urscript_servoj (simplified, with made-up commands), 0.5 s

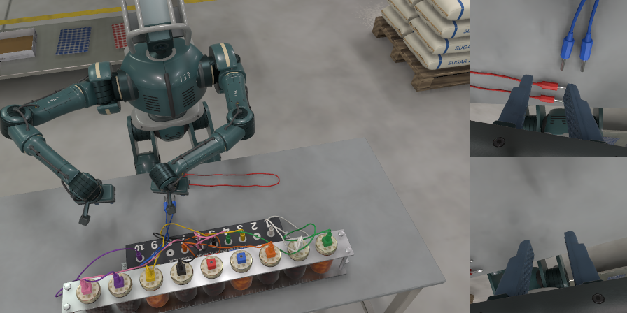R joints 116 51 -122 96 123 -93 47, 401 -277 925, -39 7 -92, -17 -99 0, 36. L joints 94 -3 -94 64 112 -104 48, 420 -46 914, -37 14 -92, -34 -94 0, 36. Torso joints 319. Base. Camera 1261 -59 2050, -63 16 -76, 26 97 -1
right: servoj([2.0329, 0.8954, -2.1380, 1.6834, 2.1384, -1.6234, 0.8236])
right: rq_move(172)
left: servoj([1.6356, -0.0516, -1.6325, 1.1132, 1.9519, -1.8189, 0.8432])
left: rq_move(172)
set_torso([0.319])
set_base([0.000, 0.000, 0.0000])

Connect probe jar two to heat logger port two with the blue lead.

left: servoj([1.6357, -0.0510, -1.6323, 1.1141, 1.9520, -1.8187, 0.8436])
set_base([0.000, -0.017, 0.0054])
